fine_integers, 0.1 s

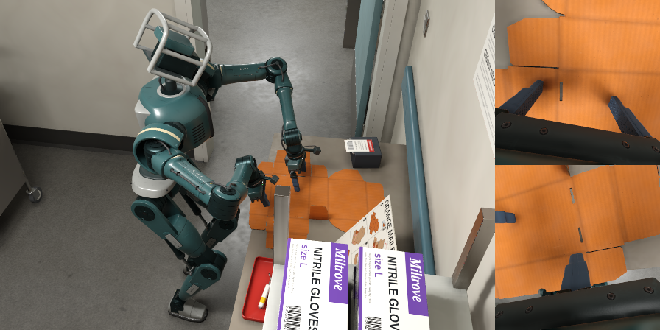R 377 -101 58, 33 8 -94, 9 -99 -5, 0. L 481 97 16, 19 -2 -98, -10 -100 0, 110. Base. Camera 606 -1357 1410, -17 72 -67, 98 20 -3
37659,-10144,5795,-30285,-1246,-5160,0,48146,9656,1619,31134,-1489,2991,10999,0,0,0

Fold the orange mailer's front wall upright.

32961,-9247,5263,-30391,-1244,-6429,33,47742,9695,-70,31091,-1464,2719,11000,-7,5,5
